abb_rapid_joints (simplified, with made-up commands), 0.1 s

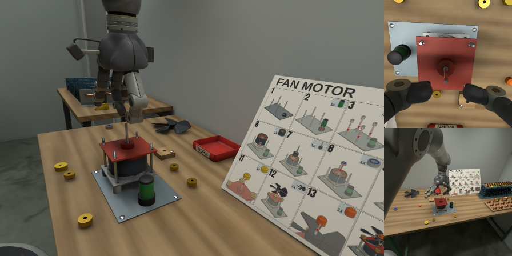R joints 79 31 44 92 -43 80 -136, 447 -408 962, 1 3 -100, 13 99 3, 36, tips 0 -31 158, 30 120 161, 0 28 160, -30 119 162. Torso joints 657. Camera 223 -852 1111, 66 67 -33, 73 -69 5
MoveAbsJ [79.0,30.9,43.7,91.5,-43.5,79.8,-136.2], v10, fine, tool0;
g_MoveTo 35.7;
Set_thumb [0.0,-30.9,157.7];
Set_index [30.3,119.9,161.2];
Set_middle [0.0,28.1,159.8];
Set_ring [-30.3,119.4,161.6];
Set_torso [657.0];

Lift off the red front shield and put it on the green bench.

MoveAbsJ [78.8,31.8,43.2,92.5,-43.4,77.7,-134.9], v60, fine, tool0;
g_MoveTo 35.6;
Set_thumb [0.0,-30.0,157.4];
Set_index [30.3,124.7,156.5];
Set_middle [0.0,27.6,159.8];
Set_ring [-30.3,124.3,156.9];
